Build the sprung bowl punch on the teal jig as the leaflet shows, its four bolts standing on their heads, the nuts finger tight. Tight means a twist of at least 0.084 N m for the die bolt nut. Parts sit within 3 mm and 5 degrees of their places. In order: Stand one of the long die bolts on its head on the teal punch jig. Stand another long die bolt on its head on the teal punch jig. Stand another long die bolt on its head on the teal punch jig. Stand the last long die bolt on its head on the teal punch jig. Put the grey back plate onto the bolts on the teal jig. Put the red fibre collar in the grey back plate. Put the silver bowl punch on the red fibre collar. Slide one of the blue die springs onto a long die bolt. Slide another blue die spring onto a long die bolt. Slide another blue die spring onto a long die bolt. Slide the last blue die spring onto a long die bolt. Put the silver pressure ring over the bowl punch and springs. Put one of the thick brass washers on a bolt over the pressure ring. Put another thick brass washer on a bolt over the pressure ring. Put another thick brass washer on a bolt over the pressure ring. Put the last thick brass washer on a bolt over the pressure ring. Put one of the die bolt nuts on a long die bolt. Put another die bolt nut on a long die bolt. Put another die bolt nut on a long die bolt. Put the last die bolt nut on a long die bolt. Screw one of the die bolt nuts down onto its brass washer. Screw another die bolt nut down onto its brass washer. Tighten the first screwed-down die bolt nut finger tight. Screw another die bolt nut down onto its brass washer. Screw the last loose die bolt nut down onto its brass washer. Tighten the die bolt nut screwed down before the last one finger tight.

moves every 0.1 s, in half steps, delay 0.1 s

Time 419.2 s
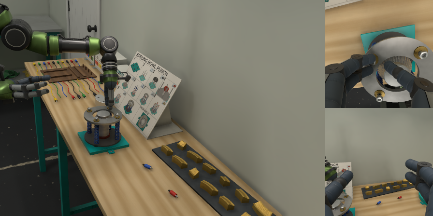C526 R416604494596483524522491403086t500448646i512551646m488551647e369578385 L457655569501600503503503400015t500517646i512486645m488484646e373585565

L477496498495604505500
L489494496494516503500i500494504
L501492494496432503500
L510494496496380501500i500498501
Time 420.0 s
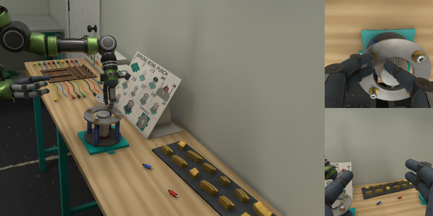C526 R416604494596483524522491403086t500448646i512551646m488551647e370578385 L458654569499600501556501417016t500517646i512483647m488484646e365592563

L513500514500360498500
L509506517500362498500
L507506515499380496500
L502504510501422496500
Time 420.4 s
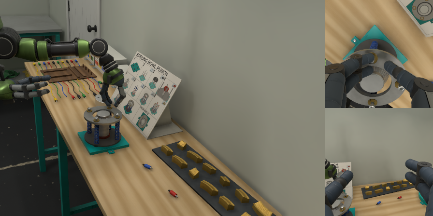C526 R416604494596483524522491403086t500448646i512551646m488551647e370578385 L460655572499600500598501482016t500517646i512484646m488484646e358596559

L499502504502462498500
hold
hold
Li500499501
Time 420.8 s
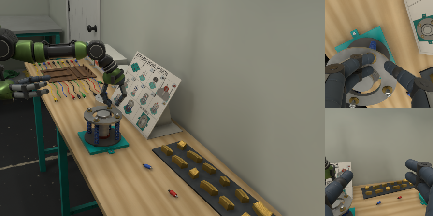C526 R416604494596483524522491403086t500448646i512551646m488551647e369578385 L461655573500600500600500499016t500517646i512485646m488484646e357597558

L496502501500504500500
L495506495500538502500
L492512489500580502500
L489514484500618502500
L485512484498636500500
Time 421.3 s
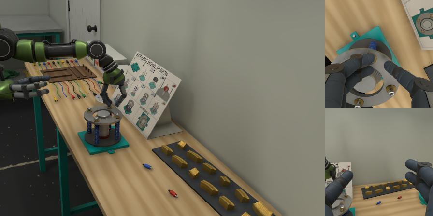C526 R416604494596483524522491403086t500448646i512551646m488551647e369578385 L460655571500600501596501474015t500517646i512486646m488484646e359595560

L483512485498644500500
L482510487496646501500i500496503
L480510489496646501500i500495504
L476510492496646501500i500494504
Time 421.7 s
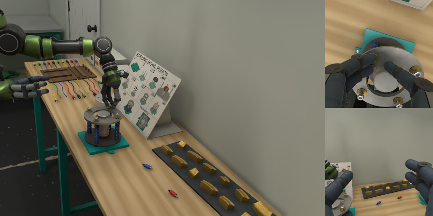C526 R416604494596483524522491403086t500448646i512551646m488551647e369578385 L458655570500600502547502412014t500517646i512487645m488484646e368589564

L475506496496646503500i500493504
L474502500497642505500
L482496499495578505500i500492504
L495492495494488503500
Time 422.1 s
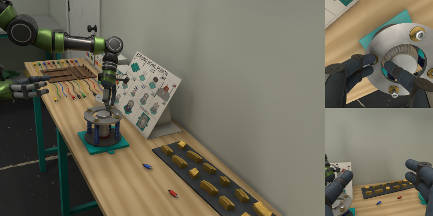C526 R416604494596483524522491403086t500448646i512551646m488551647e369578385 L455655569501600502467503406015t500517646i512486646m488484646e379580566

L505494495496410501500i500494503
L510496496498372500500
L512496500498360500500i500500499
L513496504498358498500i500504498
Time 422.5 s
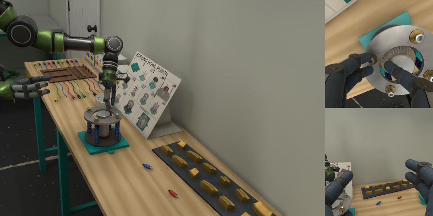C526 R416604494596483524522491403086t500448646i512551646m488551647e370578385 L457654569500600502513502401018t500517646i512479649m488484646e370588564

L514496508498358498500i500504498
L512498512498358498500
L511502514500360498500
L507506515500364498500
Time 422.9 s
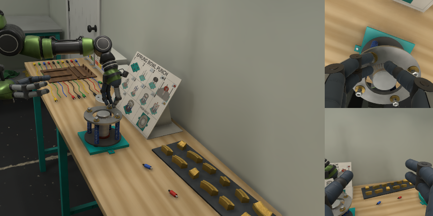C526 R416604494596483524522491403086t500448646i512551646m488551647e370578385 L459654571498600500582501443016t500517646i512483647m488484646e360595561

L504510510501420496500
L500512498502506498500
L492514489502584500500
L487514484500626500500
